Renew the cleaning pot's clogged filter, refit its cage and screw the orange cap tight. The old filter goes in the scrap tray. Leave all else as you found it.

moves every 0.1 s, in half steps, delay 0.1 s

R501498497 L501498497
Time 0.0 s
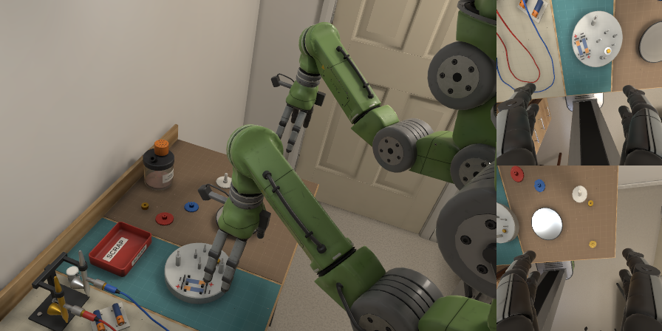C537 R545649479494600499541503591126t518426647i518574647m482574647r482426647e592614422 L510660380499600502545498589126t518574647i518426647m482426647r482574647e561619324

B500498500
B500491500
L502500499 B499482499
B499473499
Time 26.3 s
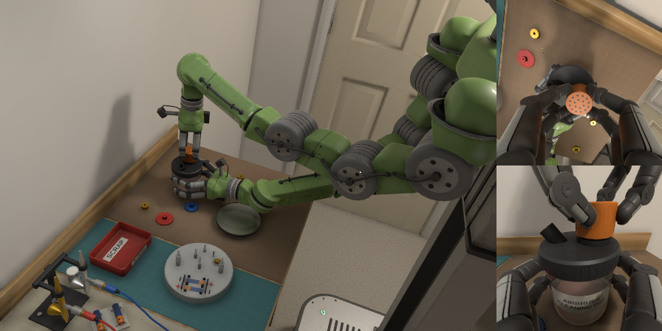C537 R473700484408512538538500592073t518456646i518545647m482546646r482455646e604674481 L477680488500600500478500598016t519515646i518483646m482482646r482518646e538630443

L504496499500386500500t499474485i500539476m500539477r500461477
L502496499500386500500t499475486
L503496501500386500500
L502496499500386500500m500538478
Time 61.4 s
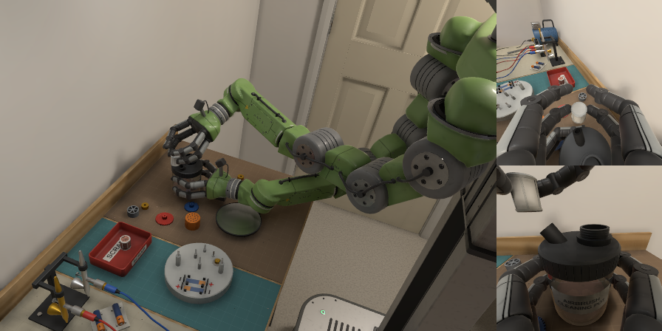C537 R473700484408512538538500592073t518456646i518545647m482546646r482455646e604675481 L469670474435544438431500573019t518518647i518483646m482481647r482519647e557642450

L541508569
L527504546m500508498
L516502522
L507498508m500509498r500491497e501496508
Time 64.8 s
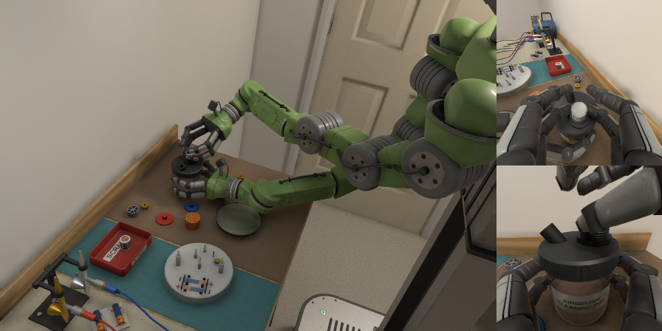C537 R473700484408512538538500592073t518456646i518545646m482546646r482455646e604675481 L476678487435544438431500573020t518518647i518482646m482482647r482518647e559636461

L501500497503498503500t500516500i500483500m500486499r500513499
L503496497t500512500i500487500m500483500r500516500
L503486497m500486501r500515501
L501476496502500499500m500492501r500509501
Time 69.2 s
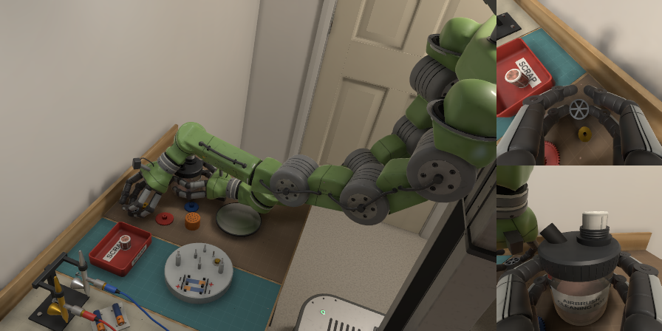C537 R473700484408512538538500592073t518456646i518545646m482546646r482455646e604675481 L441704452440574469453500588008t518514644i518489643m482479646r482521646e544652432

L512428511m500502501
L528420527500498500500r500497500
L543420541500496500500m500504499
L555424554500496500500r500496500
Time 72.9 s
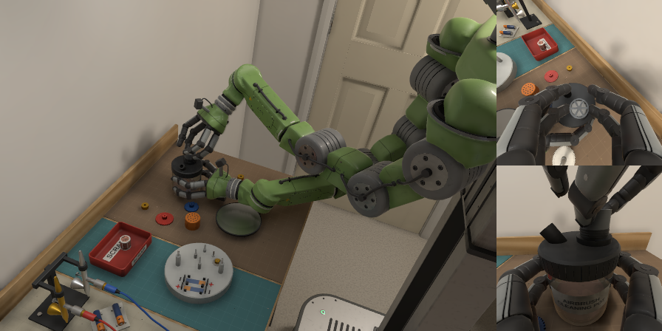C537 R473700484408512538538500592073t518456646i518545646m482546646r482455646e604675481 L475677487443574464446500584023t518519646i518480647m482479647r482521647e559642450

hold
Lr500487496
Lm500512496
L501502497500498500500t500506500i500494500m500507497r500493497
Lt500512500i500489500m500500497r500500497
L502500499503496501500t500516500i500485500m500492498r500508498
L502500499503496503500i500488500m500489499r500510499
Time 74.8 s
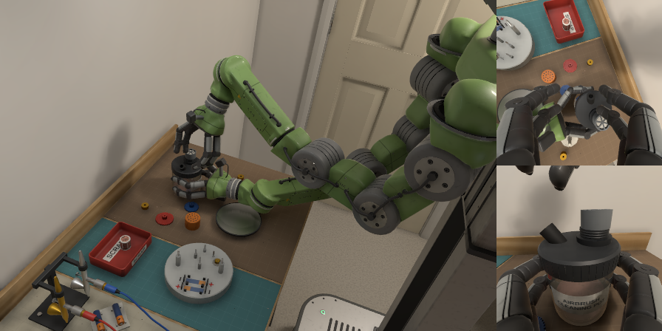C537 R473700484408512538538500592073t518456646i518545646m482546646r482455646e604675481 L479672469467592480426488566058t518537646i518463647m482463647r482537646e555642436

L512552439522478476500
L511568437520478477500
L512576439520478477500
L513574443516480478500
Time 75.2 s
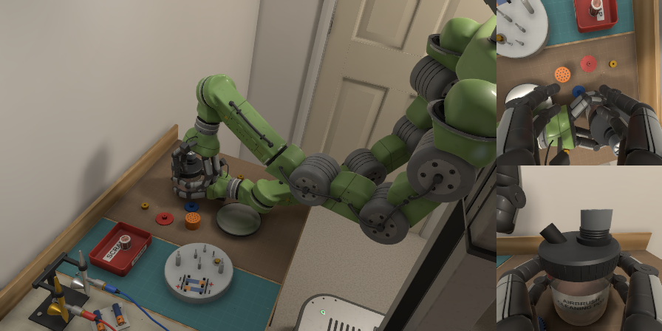C537 R473700484408512538538500592073t518456646i518545646m482546646r482455646e604675481 L482682457485598491415492552058t518537646i518463647m482463647r482537646e553647426

L511558455513484481500
L507538470508488487500
L505520484
L504508492501498497500
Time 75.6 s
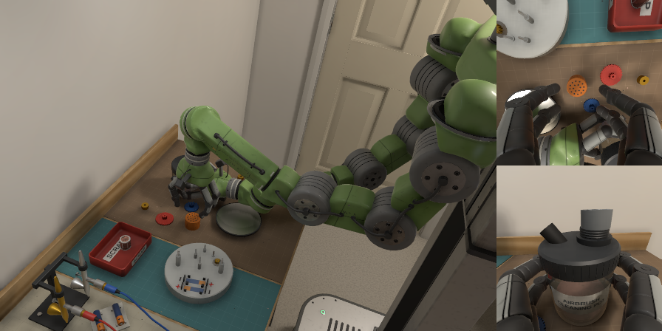C537 R473700484408512538538500592073t518456646i518545646m482546646r482455646e604675481 L484695448499600500409499541058t518537646i518463647m482463647r482537646e552653418

hold
hold
L503500501
hold
hold
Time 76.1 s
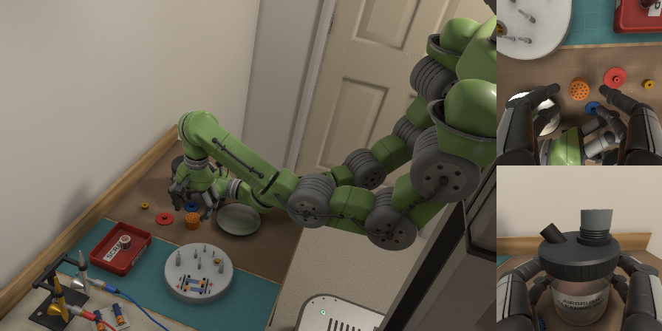C537 R473700484408512538538500592073t518456646i518545646m482546646r482455646e604675481 L484696447500600500408500540058t518537646i518463647m482463647r482537646e552654418

hold
L502508499t500495500i500505500m500505500r500495500
L502520499
L501532497t500495500i500505500m500505500r500495500
L501538497t500495500i500505500m500505500r500496500
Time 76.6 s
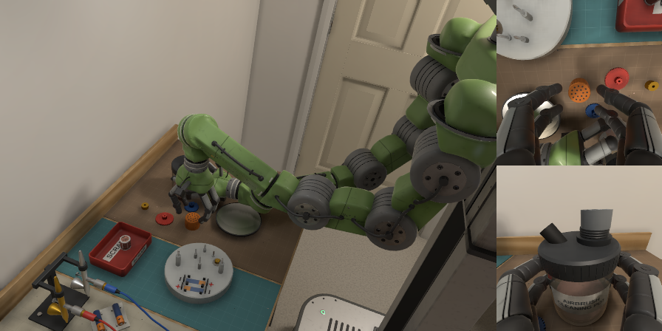C537 R473700484408512538538500592073t518456646i518545646m482546646r482455646e604675481 L484699447500600500408500540050t518533647i518467647m482467647r482533646e553655418

L501536497t500495500i500505500m500505500r500496500
L502528499t500495500i500505500m500506500r500496500
Lt500495500i500505500m500506500r500496500
L502504499t500495500i500505500m500506500r500496500
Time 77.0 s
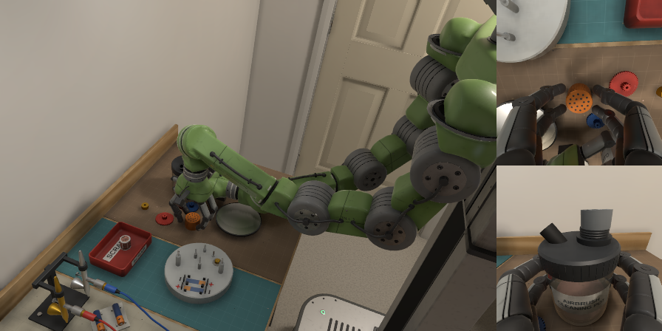C537 R473700484408512538538500592073t518456646i518545646m482546646r482455646e604675481 L484706447500600500408500540038t518526647i518473647m482473647r482528646e553659417

Lt500495500i500505500m500506500r500496500
Lt500495500i500505500m500506500r500496500
Lt500495500i500505500m500506500r500496500
Lt500495500i500505500m500502500r500496500
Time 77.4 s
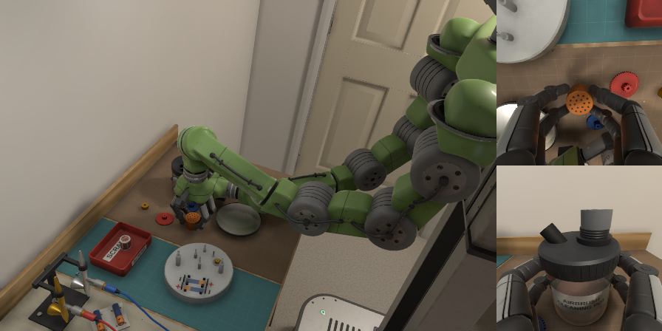C537 R473700484408512538538500592073t518456646i518545646m482546646r482455646e604675481 L484706447500600500408500540026t518520647i518479647m482479647r482523646e553659417

Lt500501500i500505500m500500499r500496500
L503498501500498500500i500502499r500496500
L503490501500490500500t500498499i500502499m500503499r500499500
L502478499500478500500t500486495i500517493m500519493r500484494
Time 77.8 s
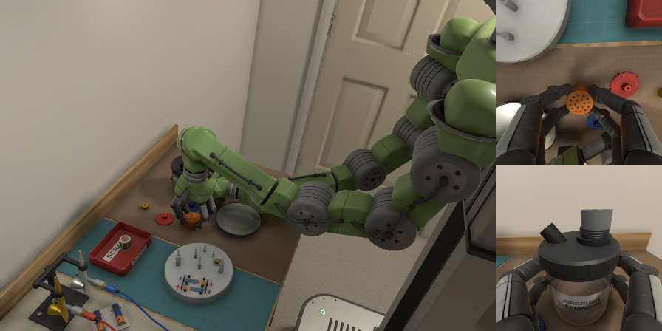C537 R473700484408512538538500592073t518456646i518545646m482546646r482455646e604675481 L484706447500600500408500539023t518521647i518482647m482479647r482521647e553659417

L498458501500460500500t500476490i500531485m500533485r500470486
L496442506500440500500i500530485r500470486
L486430515500426500500t499479490i500530484m500530485r500469484
L478428524500418500500t499477489i500533481m500532482r500466481e465450522
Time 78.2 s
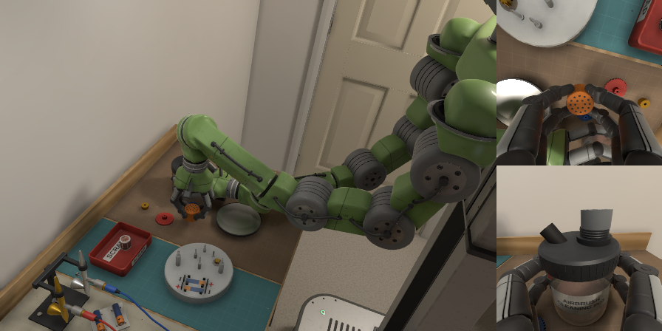C537 R473700484408512538538500592073t518456646i518545646m482546646r482455646e604675481 L483697448500600500400500507014t520515645i518485645m482485646r482518646e552657418

Re497496499 L470430531500414500500t498475487i500537478m500536478r500462478e462432525
L467432534500412500500t498475486i500538476m500538477r500461477e458430526
Re497502499 L465434534500412500500e459432528
L466432536500412500500t498476487i500537477r500462479e459432528
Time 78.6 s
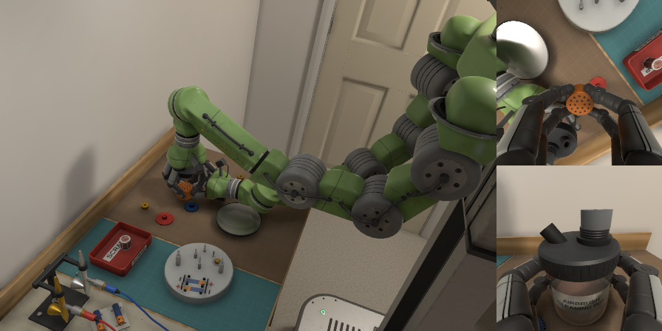C537 R473700484408512538538500592073t518456646i518545646m482546646r482455646e604675481 L476681455500600500419500442011t520513644i518485645m482485646r482518645e543641424

L473442540500414500500e463444529
Ri501455486m501455487r501545486 L483452543501414502500e472454530
Ri501455486m501455487r501545486 L493466549501412502500e483468531
Ri501455486m501455487r501545486e496494499 L503474554501412502500
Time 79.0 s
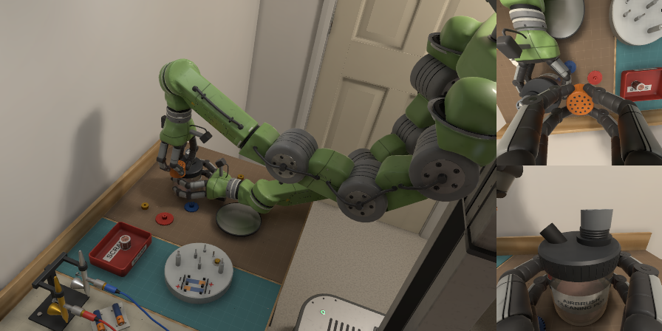C537 R473700484408512538538500592073t518456646i518545646m482546646r482455646e604675481 L471672463500600500460500408011t520513644i518485645m482485646r482518645e538633429

Ri501455486m501455487r501545486 L513490559500412500500
Ri501455486m501455487r501545486 L516494562501414502500
Ri501455486m501455487r501545486 L518500563501412502500
Ri501455486m501455487r501545486 L520498563501414502500i501537476m501538476r501462478
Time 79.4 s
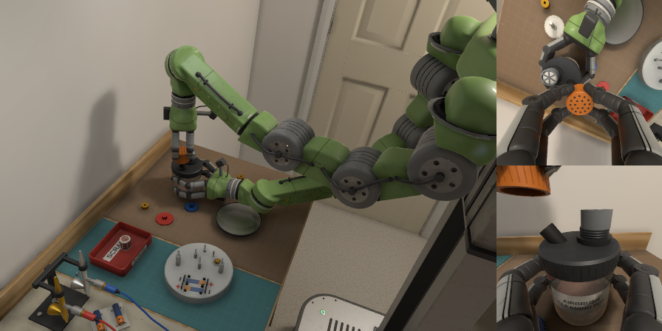C537 R473700484408512538538500592073t518456646i518545646m482546646r482455646e604675481 L473670475500600499520499402011t521513645i518485645m482485646r482518645e536630436

Ri501455486m501455487r501545486 L521500558501420502500i501537477m501538476r501462478
Ri501455486m501455487r501545486 L519502551503430501500i501537477m501538476r501462478
Ri501455486m501455487r501545486 L513510534503452501500i501537477m501538476r501462478
Ri501455486m501455487r501545486 L507514515500476500500i501537477m501538476r501462479
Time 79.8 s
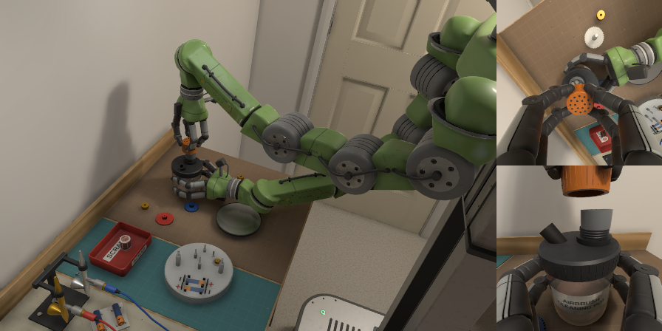C537 R473700484408512538538500592073t518456646i518545646m482546646r482455646e604675481 L477671487500600500570500428012t521513645i518485645m482485646r482518645e537630444

Ri501455486m501455487r501545486 L504512505500492500500i502537477m502538476r502462479
Ri501455486m501455487r501545486 Lt496477488i502537477m502538476r502462479
Ri501455486m501455487r501545486 L502502499503498501500i502537477m502538476r502462479
Ri501455486m501455487r501545486 Li502537476m502538475r502462478
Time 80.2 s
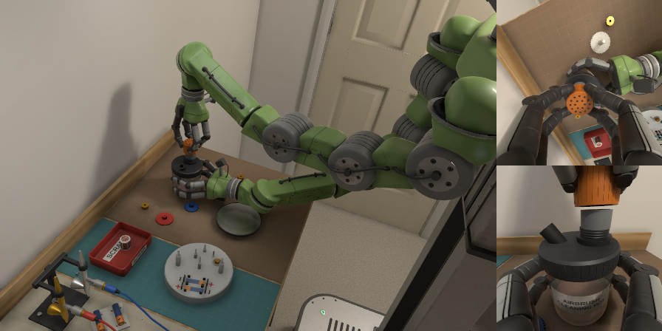C537 R473700484408512538538500592073t518456646i518545646m482546646r482455646e604675481 L477673488500600499572499431012t521513645i518486645m482485646r482518645e537631444

Ri501455486m501455487r501545486 Lt497476487i502537477m502538476r502462478
Ri501455486m501455487r501545486 Li502537477m502538476r502462478
Ri501455486m501455487r501545486 L503498497i502537477m502538476r502462478
Ri501455486m501455487r501545486 Li502537476m502538475r502462478
Ri501455487m501455487r501545486 Li502537476m502538475r502462478
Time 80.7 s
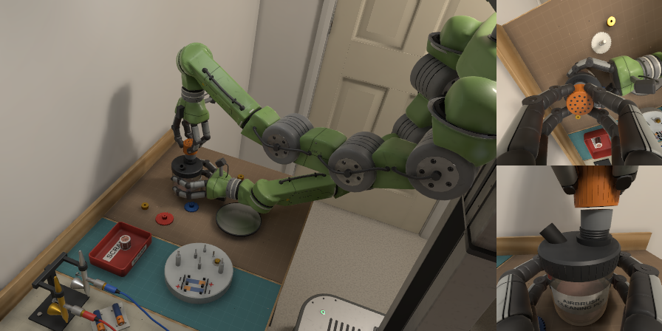C537 R473700484408512538538500592073t518456646i518545646m482546646r482455646e604675481 L477673488500600500573500431012t520514645i518486645m482485646r482518645e537632444

Ri501455487m501455487r501545486 Li502537476m502538475r502462478
Ri501455486m501455487r501545486 Lt496476487i503537476m502538475r503462478
Ri501455486m501455487r501545486 Li503537476m503538475r503462478
Ri501455486m501455487r501545486 Li503537476m503538475r503462478
Ri501455487m501455487r501545486 L503498497i503537476m503538475r503462478
Ri501455487m501455487r501545486 Li503537476m503538475r503462478
Ri501455486m501455487r501545486 Li503537476m503538475r503462478
Ri501455486m501455487r501545486 Li503537476m503538475r503462478
Ri501455487m501455487r501545486 Li503537476m503538475r503462478
Ri501455487m501455487r501545486 L506498498504500507500i503537476m503538475r503462478
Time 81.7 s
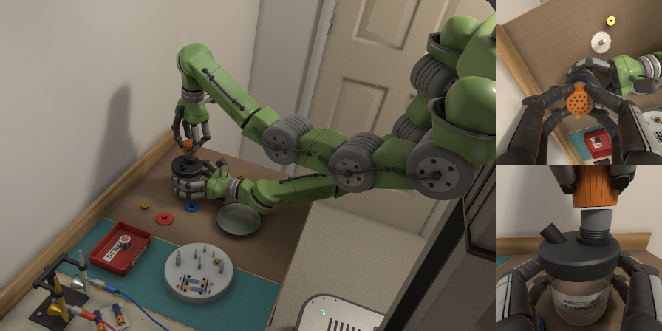C537 R473700484408512538538500592073t518456646i518545646m482546646r482455646e604675481 L477673488500600500573500431012t520514645i518486645m482485646r482518645e537632444

Ri501455487m501455487r501545486 L510496497512500519500i503537476m503538475r503462478
Ri501455486m501455487r501545486 L515498495516500522500i503537476m503538475r503462478
Ri501455486m501455487r501545486 L513502494514500518500i503537476m503538475r504462478
Ri501455487m501455487r501545486 L507506496508500512500i504537476m503538475r504462478
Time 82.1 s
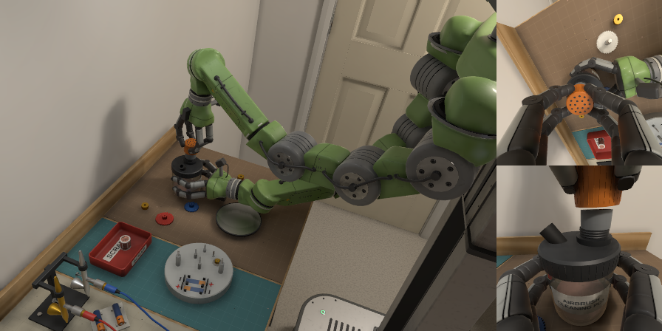C537 R473700484408512538538500592073t518456646i518545646m482546646r482455646e604675481 L478673488488599508572514432012t520514645i518486645m482485646r482518645e541641441

Ri501455487m501455487r501545486 L501506497504500505500i504537476m504538475r504462478
Ri501455487m501455487r501545486 L498502501i504537476m504539475r504462478
Ri501455487m501455487r501545486 L498502501i504537476m504539475r504462478
Ri501455487m501455487r501545486 L499504503496500495500i504537476m504539475r504462478
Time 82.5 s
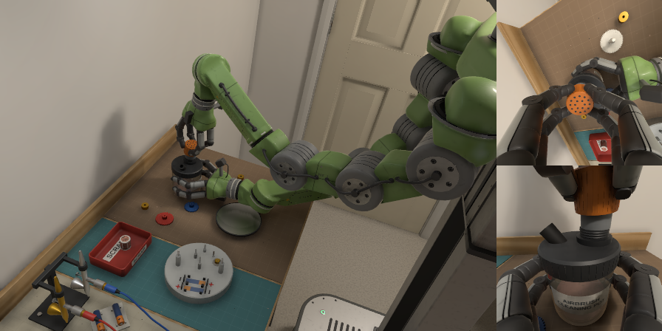C537 R473700484408512538538500592073t518456646i518545646m482546646r482455646e604675481 L478674487485598511571519432012t520514645i518486645m482485646r482518645e543647439

Ri501455487m501455487r501545486 L499506503489500487500i504537476m504539475r504462478
Ri501455487m501455487r501545486 L499504503489500485500i504537476m504539475r504462478
Ri501455487m501455487r501545486 L500500500492500490500i504537476m504539474r504462478
Ri501455487m501455487r501545486 L502498499i504537476m504539474r504462478
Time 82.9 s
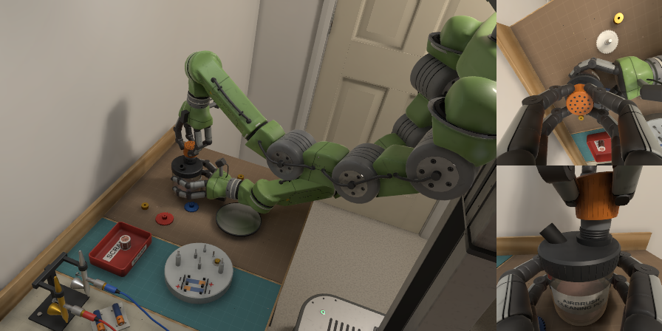C537 R473700484408512538538500592073t518456646i518545646m482546646r482455646e604675481 L477675488493600505572509432012t520514645i518486645m482485646r482518645e541641441

Ri501455487m501455487r501545486 Li504537476m504539474r504462478
Ri501455487m501455487r501545486 Li504537476m504539474r504462478
Ri501455487m501455487r501545486 L502502499499500496500i504537476m504539474r505462478
Ri501455487m501455487r501545486 L498508501492500490500i504537476m504539474r505462478
Ri501455487m501455487r501545486 L498512501490500489500i505537476m504539474r505462478
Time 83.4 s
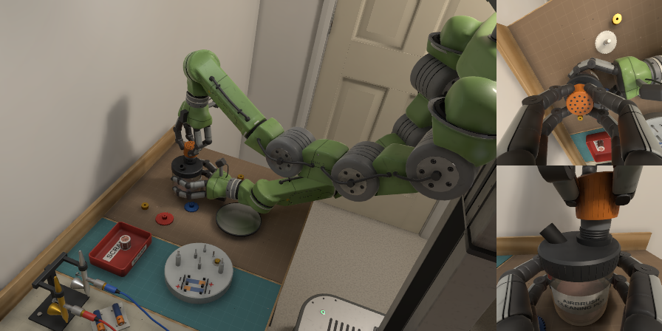C537 R473700484408512538538500592073t518456646i518545646m482546646r482455646e604675481 L477676488494600504572507431012t520514645i518486645m482485646r482518645e540639442

Ri501455487m501455487r501545486 L500514500i505537476m505539474r505462478
Ri501455487m501455487r501545486 L504516499499500498500t496476487i505537476m505539474r505462478
Ri501455487m501455487r501545486 L503512497i505537476m505539474r505462478
Ri501455487m501455487r501545486 L503508497500514500500i505537476m505539474r505462478
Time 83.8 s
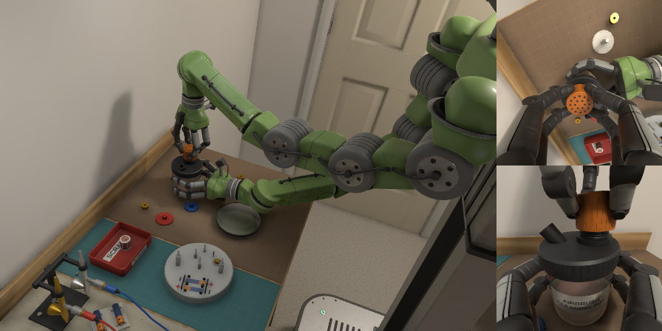C537 R473700484408512538538500592073t518456646i518545646m482546646r482455646e604675481 L477679488500600500573500431012t520514645i518486645m482485646r482518645e538634444

Ri501455487m501455487r501545486 L504504499500536500500i505537476m505539474r505462478
Ri501455487m501455487r501545486 L502504499499564498500i505537476m505539474r505462478
Ri501455487m501455487r501545486 L502504499499590498500i505537476m505539474r505462478
Ri501455487m501455487r501545486 L501504497499606498500i505537477m505538475r505462478
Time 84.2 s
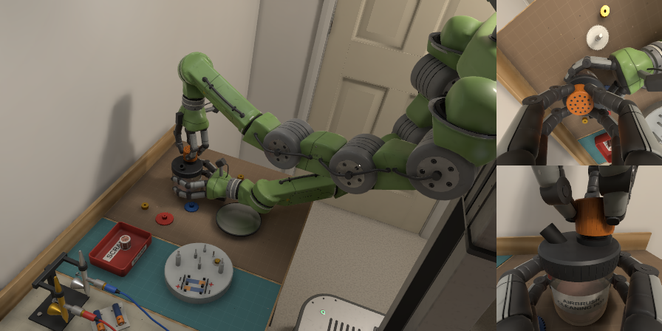C537 R473700484408512538538500592073t518456646i518545646m482546646r482455646e604675481 L477679488499600500555500416012t520514645i518486645m482485645r482518645e538634444

Ri501455487m501455487r501545486 L503504497499612498500i505537477m505538475r505462478
Ri501455487m501455487r501545486 L501504497500612500500t495476487i505537476m505538474r505462478
Ri501455487m501455488r501545486 L501504497500612500500i505537476m505539474r506462478
Ri501455486m501455487r501545486 L501504497499612498500i505537476m505539474r506462478
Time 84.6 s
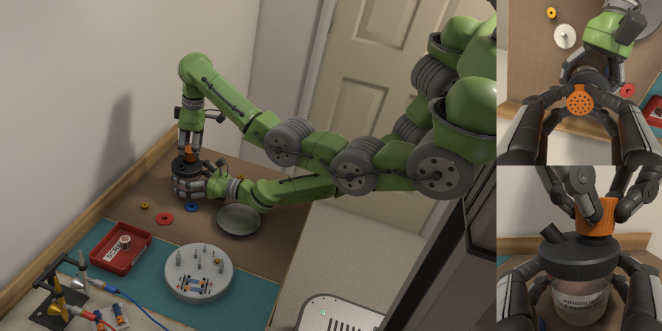C537 R473700485408512538538500592073t519456647i518545646m482546646r482455646e603674481 L477679488499600500473500404012t520514645i518486645m482485645r482518645e538633443

Ri501455487m501455487r501545486 L501504497497614499500i506537476m505539474r506462478
Ri501455487m501455487r501545486 L501504497498614501500i506537476m505539474r506462478
Ri501455487m501455488r501545486 L501504497500614500500i506537476m506539474r506462478
Ri501455486m501455487r501545486 L501504497500612500500i506537476m506539474r506462478
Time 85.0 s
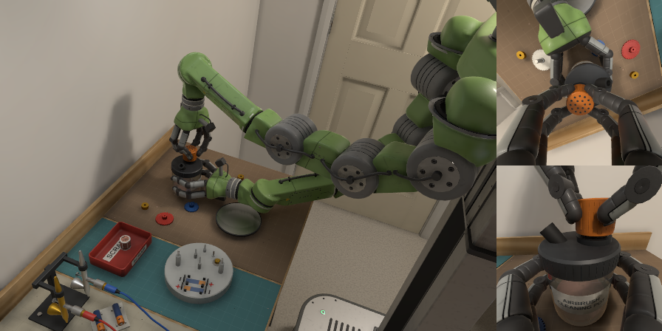C537 R473700485408512538538500592073t519456647i518545646m482546646r482455646e603674481 L477679488500600500418500443012t520514645i518486645m482484645r482518645e538631443

Ri501455487m501455487r501545486 L500502500500612500500i506537476m506539474r506462478
Ri501455487m501455487r501545486 L500502500499612503500i506537476m506539474r506462478
Ri501455486m501455487r501545486 L500502500499612503500i506537476m506539474r506462478
Ri501455486m501455487r501545486 L503502501501612502500i506537476m506539474r506462478
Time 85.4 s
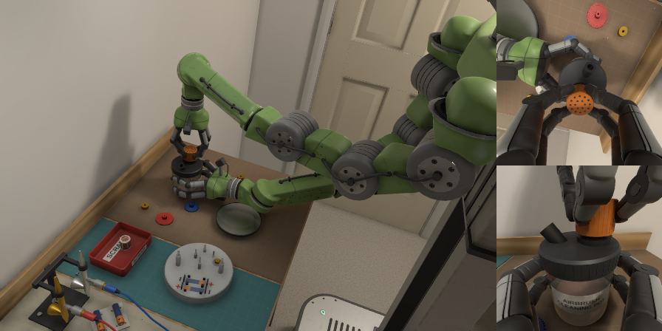C537 R473700485408512538538500592073t519456647i518545646m482546646r482455646e603675481 L477679488500600500404500527013t519514645i518486645m482484645r482518645e539628442

Ri501455487m501455487r501545486 L503502501501612502500i506537476m506539474r506462478
Ri501455487m501455487r501545486 L503502501501612502500i506537476m506539474r506462478
Ri501455487m501454487r501545486 L503502501501614502500i506537476m506539474r506462478
Ri501455487m501454487r501545486 L503502501501614502500i506537476m506539474r506462478e499496503
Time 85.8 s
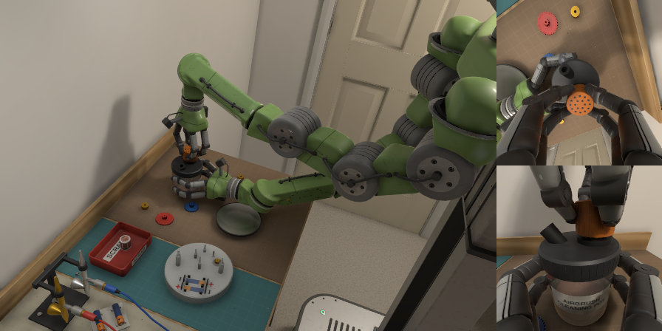C537 R473700485408512538538500592073t519456647i518545646m482546646r482455646e604675481 L477679488500600500442500582013t519514645i518486645m482484645r482518645e539625442

Ri501455487m501454487r501545486 L503502501501614502500i506537476m506539474r506462478
Ri501455487m501454487r501545486 L503500503501612502500i506537476m506539474r506462478e501502502
Ri501455487m501454487r501545486e496496499 L503500503501612502500i506537476m506539474r506462478e499504503
Ri501455487m501454487r501545486 L503500503500602500500i506537476m506539474r506462478e499506503
